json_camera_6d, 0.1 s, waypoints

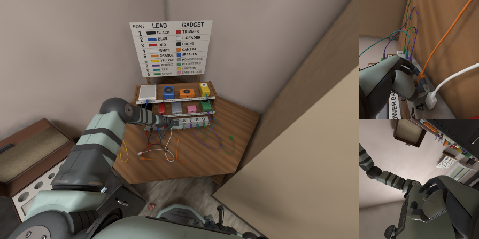R 67 330 416, -20 -86 -46, -97 24 -2, 14, tips 15 21 91, 14 58 92, 6 36 62, -9 34 55. L -9 57 839, 0 22 98, -100 2 -1, 4, tips 16 -28 91, 15 -52 91, 6 -38 53, -8 -36 47. Base. Head 9 50. Camera 1513, 0 -64 -77
{"right": {"position": [0.067, 0.330, 0.416], "rotation": [-0.133, -0.445, 0.885, -0.970, 0.243, -0.024], "gripper": 0.014, "thumb": [0.015, 0.021, 0.091], "index": [0.014, 0.058, 0.092], "middle": [0.006, 0.036, 0.062], "ring": [-0.009, 0.034, 0.055]}, "left": {"position": [-0.009, 0.057, 0.839], "rotation": [0.021, 0.976, -0.216, -1.000, 0.021, -0.005], "gripper": 0.004, "thumb": [0.016, -0.028, 0.091], "index": [0.015, -0.052, 0.091], "middle": [0.006, -0.038, 0.053], "ring": [-0.008, -0.036, 0.047]}, "base": [0.000, 0.000, 0.000], "head": [0.154, 0.875]}

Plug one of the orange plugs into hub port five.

{"right": {"position": [0.067, 0.330, 0.416], "rotation": [-0.134, -0.449, 0.883, -0.970, 0.242, -0.024], "gripper": 0.015, "thumb": [0.015, 0.020, 0.091], "index": [0.014, 0.057, 0.092], "middle": [0.006, 0.037, 0.062], "ring": [-0.009, 0.034, 0.054]}, "left": {"position": [-0.009, 0.054, 0.840], "rotation": [0.023, 0.976, -0.216, -1.000, 0.022, -0.006], "gripper": 0.000, "thumb": [0.018, -0.052, 0.073], "index": [0.020, -0.030, 0.075], "middle": [0.006, -0.038, 0.053], "ring": [-0.008, -0.035, 0.048]}, "base": [0.000, 0.000, 0.000], "head": [0.158, 0.875]}
